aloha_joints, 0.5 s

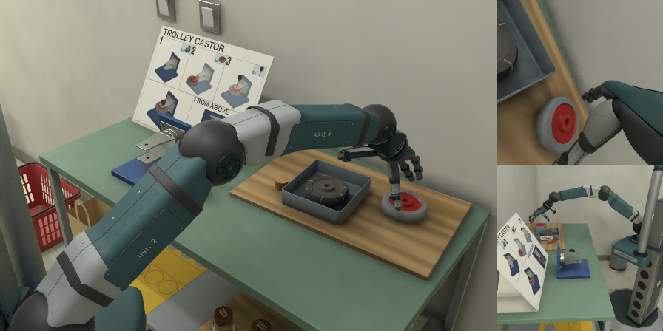R joints -36 47 57 34 -34, 672 444 928, 34 -17 -93, 45 89 0, 96, tips 15 -20 118, 21 111 122, 4 115 121. Torso joints 487. Base. Camera 357 -485 1550, -3 85 -52, 100 4 1
[-0.636, 0.817, 0.997, 0.590, -0.594, 1.00, 0.015, -0.020, 0.118, 0.021, 0.111, 0.122, 0.004, 0.115, 0.121, 0.487, 0.000, 0.000, 0.000]

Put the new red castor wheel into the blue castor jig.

[-0.636, 0.834, 1.054, 0.515, -0.595, 1.00, 0.015, -0.020, 0.118, 0.021, 0.115, 0.119, 0.004, 0.115, 0.121, 0.487, 0.000, 0.000, 0.000]
